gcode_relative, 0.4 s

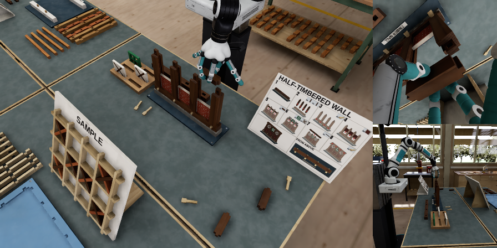R 536 376 341, 22 -1 -98, 98 -1 22, 29, tips 0 -25 143, 116 -38 126, 13 17 150, -13 17 150, -115 -38 127. Base. Camera 1117 806 1007, -43 -41 -81, -68 73 -1

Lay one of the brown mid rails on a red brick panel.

G91 G1 X0.3 Y-11.1 Z-13.0 A0.3 B0.0 C0.7 S14.6
